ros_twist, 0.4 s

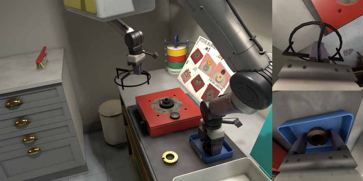R 243 -246 794, 0 0 -100, -33 -95 0, 73. L 231 232 960, 0 0 -100, -90 -44 0, 6. Base. Camera -327 -699 1460, 43 76 -49, 83 -54 -10

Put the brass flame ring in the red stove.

right_twist: {linear: {x: -0.066, y: 0.020, z: 0.106}, angular: {x: 0.00, y: 0.00, z: 0.00}}
right_gripper: {position: 0.073}
left_twist: {linear: {x: 0.000, y: 0.000, z: 0.000}, angular: {x: 0.00, y: 0.00, z: 0.00}}
left_gripper: {position: 0.000}
cmd_vel: {linear: {x: 0.000, y: 0.000}, angular: {z: 0.000}}
